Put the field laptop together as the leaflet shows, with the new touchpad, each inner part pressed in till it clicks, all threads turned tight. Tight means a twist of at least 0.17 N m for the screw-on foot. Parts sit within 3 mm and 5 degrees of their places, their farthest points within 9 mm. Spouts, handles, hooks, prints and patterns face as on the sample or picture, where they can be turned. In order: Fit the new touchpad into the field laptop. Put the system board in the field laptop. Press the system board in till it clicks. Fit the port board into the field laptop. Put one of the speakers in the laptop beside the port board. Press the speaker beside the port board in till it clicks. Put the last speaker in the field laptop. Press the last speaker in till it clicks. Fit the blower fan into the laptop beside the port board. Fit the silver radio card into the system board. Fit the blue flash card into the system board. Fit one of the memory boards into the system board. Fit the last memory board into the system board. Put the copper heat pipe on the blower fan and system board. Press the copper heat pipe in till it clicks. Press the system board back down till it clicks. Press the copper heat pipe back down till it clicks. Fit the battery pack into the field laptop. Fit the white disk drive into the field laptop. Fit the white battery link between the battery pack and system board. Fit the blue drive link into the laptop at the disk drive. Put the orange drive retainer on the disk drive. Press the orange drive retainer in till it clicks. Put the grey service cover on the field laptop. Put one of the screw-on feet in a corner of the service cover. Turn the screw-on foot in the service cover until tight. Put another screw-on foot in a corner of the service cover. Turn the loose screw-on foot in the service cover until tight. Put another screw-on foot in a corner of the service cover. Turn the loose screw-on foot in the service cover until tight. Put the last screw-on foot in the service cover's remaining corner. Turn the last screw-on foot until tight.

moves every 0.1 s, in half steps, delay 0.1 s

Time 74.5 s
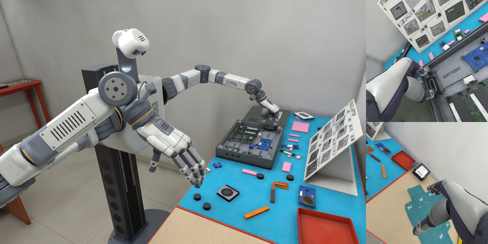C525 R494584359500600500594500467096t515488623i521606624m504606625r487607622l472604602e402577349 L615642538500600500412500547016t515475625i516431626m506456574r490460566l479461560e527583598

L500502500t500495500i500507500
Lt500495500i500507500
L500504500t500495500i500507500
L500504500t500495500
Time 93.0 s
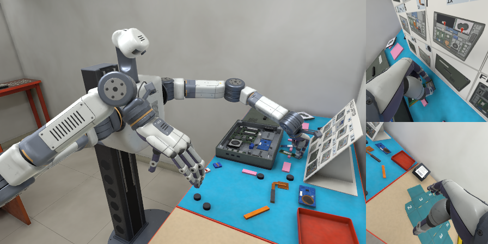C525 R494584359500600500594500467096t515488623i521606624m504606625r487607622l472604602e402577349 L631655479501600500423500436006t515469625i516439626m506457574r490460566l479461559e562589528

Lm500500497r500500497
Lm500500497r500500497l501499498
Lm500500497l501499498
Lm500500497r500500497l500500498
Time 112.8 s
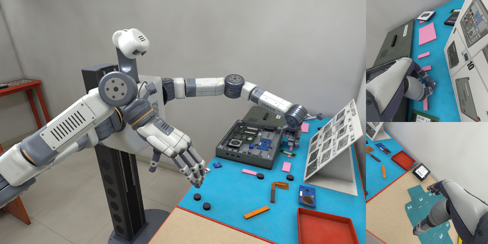C525 R494584359500600500594500467096t515488623i521606624m504606625r487607622l472604602e402577349 L637654503515599493478496403003t515467623i516441624m506456569r490460561l479461555e562586533

Lm500500497l501499498
Lt502490497m500500497r500499498l500499498
hold
Lm500499498r499499498l500499499
hold
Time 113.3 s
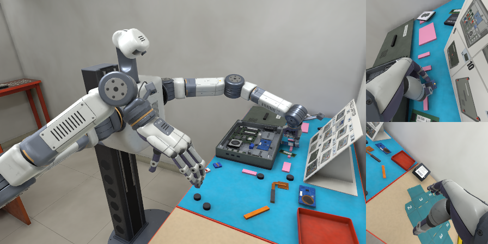C525 R494584359500600500594500467096t515488623i521606624m504606625r487607622l472604602e402577349 L637654503515599493478496403003t515467623i516441624m507456565r491459558l479460552e562586533

L502500499501502502500
L505498496504506505500m500499499r500498499l500499499
L507494490507510510500
L510492487508514514500
L509490485509520516500
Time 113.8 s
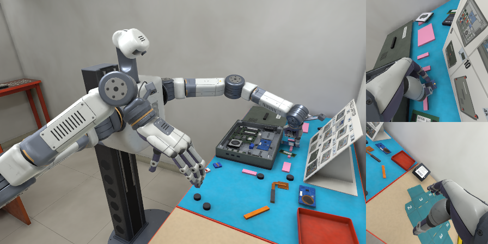C525 R494584359500600500594500467096t515488623i521606624m504606625r487607622l472604602e402577349 L638654503511599495475498403004t515467623i516441624m507455563r490458556l478458551e562586531

L509492485509524516500
L503494486507532512500e500488491
L497496488504540505500
L493498488501546502500
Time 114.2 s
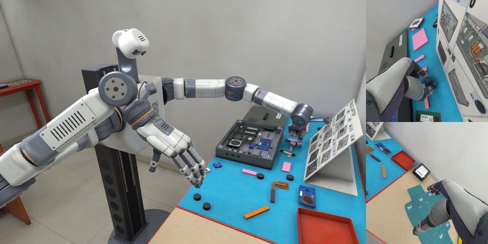C525 R494584359500600500594500467096t515488623i521606624m504606625r487607622l472604602e402577349 L639652500501600500460500408004t515467623i516441624m507454563r490457556l478458551e562586525

L490500491500548500500
L491500489500548500500
L491500489499550498500
L491500489500548500500
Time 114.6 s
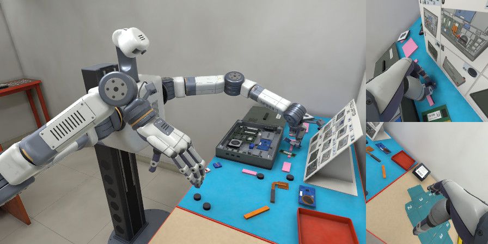C525 R494584359500600500594500467096t515488623i521606624m504606625r487607622l472604602e401577349 L637652498500600500434500425004t515467623i516441624m507454563r490457556l478458551e562582535

L489498490498550501500e493482549
L489500490498550501500
L490500491500548500500
L490500491500548500500
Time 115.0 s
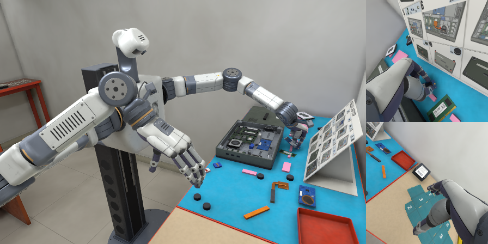C525 R494584359500600500594500467096t515488623i521606624m504606625r487607622l472604602e402577349 L635652496500600500413500451004t515467623i516441624m507454563r490457556l478458551e561579544

L489500494500548500500
L486500497498550501500
L486500497497550499500
L486500497497548499500
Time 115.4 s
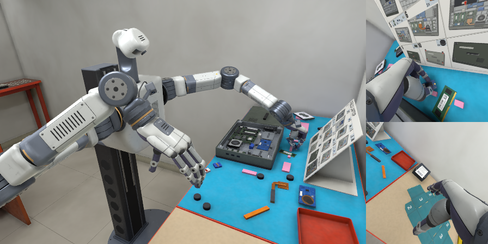C525 R494584359500600500594500467096t515488623i521606624m504606625r487607622l472604602e402577349 L632652494500600500401500485004t515467623i516441624m507454563r490457556l478458551e558579555

L488500497500548500500e486494537
L488500497500548500500
L488498497500550500500
L486500497500544500500
